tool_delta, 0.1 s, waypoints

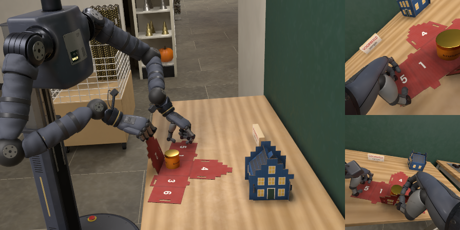R -130 628 1271, 35 87 34, 90 -22 -37, 0, tips 18 35 106, 20 49 106, 6 46 63, -10 42 56, -22 41 51. L -18 740 1411, -5 99 -12, -94 -1 33, 27, tips 16 -18 106, 16 -76 107, 6 -44 74, -10 -40 66, -21 -39 60. Base. Camera 1555, -3 39 92, 100 7 0

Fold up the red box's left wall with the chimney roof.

R497500505500500500500t502512492i502489493m500500499r499501500l500500500 L455501500502487486501t500500500i500500500m500500500r500500500l500500499 B500500500
